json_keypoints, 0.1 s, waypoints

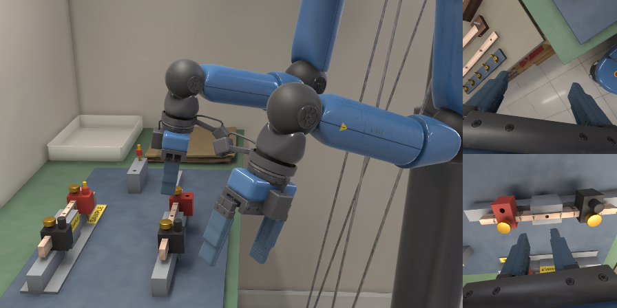R 469 -70 152, 17 -4 -98, 16 99 -1, 34. L 410 274 190, 38 7 -92, -82 -45 -36, 94. Base. Camera 562 908 597, -21 -91 -36, -98 22 0
{"right": {"points": [448.8, -65.3, 269.8, 465.1, -96.6, 152.0, 473.6, -43.2, 151.4]}, "left": {"points": [365.0, 266.1, 300.9, 363.4, 248.6, 169.2, 456.5, 299.6, 210.7]}, "base": [0.0, 0.0, 0.000]}

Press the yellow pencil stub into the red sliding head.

{"right": {"points": [456.1, -138.9, 268.9, 473.0, -171.7, 151.5, 482.8, -118.6, 150.6]}, "left": {"points": [366.8, 267.1, 299.8, 364.6, 249.2, 168.1, 458.2, 299.8, 209.1]}, "base": [0.0, 0.1, 0.000]}
